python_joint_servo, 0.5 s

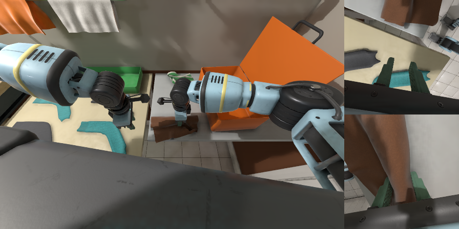R joints 107 7 -102 85 81 -76 -21, 473 23 801, 1 -1 -100, 98 18 0, 37. L joints 135 49 -124 132 83 -67 9, 381 216 880, 6 2 -100, -95 -29 -6, 31. Torso joints 415. Base. Head 9 57. Camera 178 11 1308, 53 9 -84, 16 -99 0
right.servo_j([1.860, 0.119, -1.785, 1.478, 1.421, -1.335, -0.358])
right.gripper.move(0.037)
left.servo_j([2.355, 0.852, -2.171, 2.305, 1.441, -1.177, 0.154])
left.gripper.move(0.031)
torso.move(0.415)
base.move(0.000, 0.000, 0.000)
head.move(0.162, 0.999)

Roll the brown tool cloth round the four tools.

right.servo_j([1.887, 0.132, -1.760, 1.501, 1.443, -1.365, -0.358])
right.gripper.move(0.032)
head.move(0.161, 0.999)
